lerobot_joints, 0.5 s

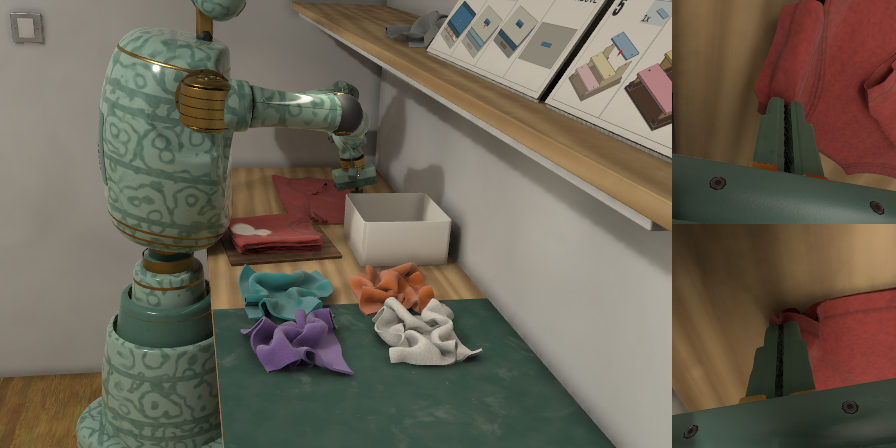R joints 96 -9 -114 69 -119 76 -28, 510 86 37, 19 0 -98, -98 0 -19, 2. L joints 52 49 -32 86 95 -117 -34, 555 402 84, 14 1 -99, -99 1 -14, 3. Torso joints 271. Base. Camera 6 -1749 693, 22 91 -35, 98 -21 5
{"right_j1.pos": 96.0, "right_j2.pos": -8.8, "right_j3.pos": -114.1, "right_j4.pos": 69.3, "right_j5.pos": -119.1, "right_j6.pos": 76.4, "right_j7.pos": -28.3, "right_grip.pos": 2, "left_j1.pos": 51.6, "left_j2.pos": 48.6, "left_j3.pos": -32.3, "left_j4.pos": 86.2, "left_j5.pos": 94.5, "left_j6.pos": -117.1, "left_j7.pos": -33.8, "left_grip.pos": 3, "t1.pos": 270.6, "forward.pos": 0.0, "left.pos": 0.0, "turn_left.pos": 0.0}

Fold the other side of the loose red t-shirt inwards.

{"right_j1.pos": 99.4, "right_j2.pos": -8.3, "right_j3.pos": -117.3, "right_j4.pos": 82.7, "right_j5.pos": -129.9, "right_j6.pos": 76.5, "right_j7.pos": -11.5, "right_grip.pos": 0, "left_j1.pos": 34.9, "left_j2.pos": 64.7, "left_j3.pos": -25.2, "left_j4.pos": 110.1, "left_j5.pos": 95.4, "left_j6.pos": -105.8, "left_j7.pos": -28.5, "left_grip.pos": 5, "t1.pos": 270.6, "forward.pos": 0.2, "left.pos": -0.2, "turn_left.pos": 0.0}
